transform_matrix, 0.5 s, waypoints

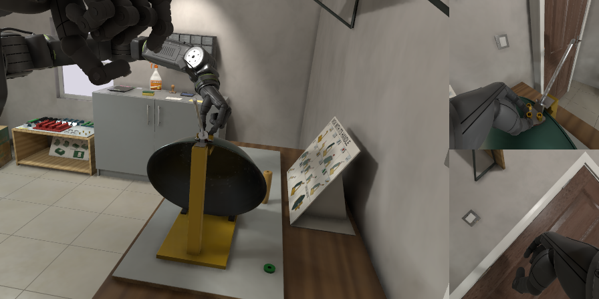R 602 -278 509, 64 0 -77, 77 0 64, 11, tips 14 23 91, 14 56 92, 5 36 62, -8 34 55, -17 33 50. L 567 216 315, -19 -49 -85, -94 35 1, 3, tips 11 -28 104, 13 -50 106, 5 -36 57, -8 -34 51, -18 -34 46. Base. Camera 701 -531 538, -11 94 -33, 99 15 8
right matrix: 0.002 0.769 0.639 0.602 1.000 0.000 -0.004 -0.278 -0.003 0.639 -0.769 0.509; gripper: 0.011; thumb: 0.014 0.023 0.091; index: 0.014 0.056 0.092; middle: 0.005 0.036 0.062; ring: -0.008 0.034 0.055; little: -0.017 0.033 0.050
left matrix: -0.298 -0.935 -0.192 0.567 -0.794 0.354 -0.495 0.216 0.531 0.005 -0.848 0.315; gripper: 0.003; thumb: 0.011 -0.028 0.104; index: 0.013 -0.050 0.106; middle: 0.005 -0.036 0.057; ring: -0.008 -0.034 0.051; little: -0.018 -0.034 0.046
base: 0.000 0.000 0.000

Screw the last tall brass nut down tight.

right matrix: 0.002 0.769 0.639 0.602 1.000 0.000 -0.004 -0.278 -0.003 0.639 -0.769 0.510; index: 0.015 0.055 0.092; little: -0.018 0.033 0.050
left matrix: 0.303 -0.934 0.187 0.564 -0.791 -0.356 -0.498 0.216 0.532 0.002 -0.847 0.315; gripper: 0.006; thumb: 0.011 -0.026 0.104; index: 0.013 -0.052 0.106; middle: 0.005 -0.037 0.061; ring: -0.008 -0.034 0.054; little: -0.018 -0.034 0.048
